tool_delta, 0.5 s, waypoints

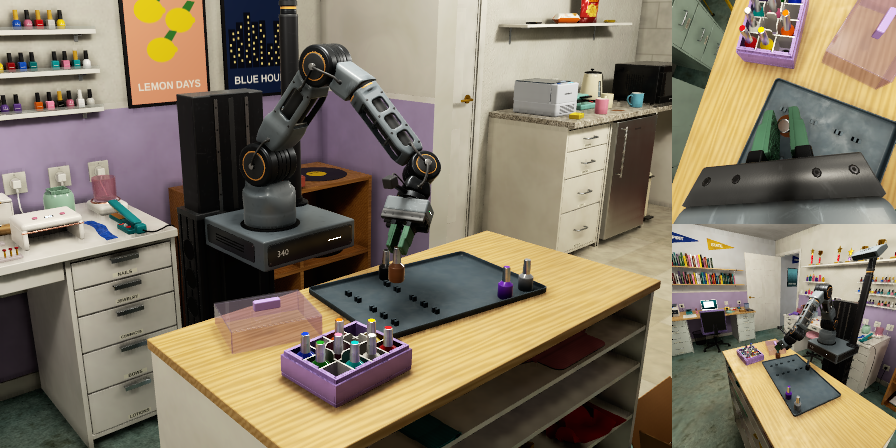R 127 459 1317, -32 71 -63, -89 0 45, 15. Base. Camera 622, 0 30 95, 100 0 0

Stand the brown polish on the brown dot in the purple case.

R649483627500500500485 B500500500
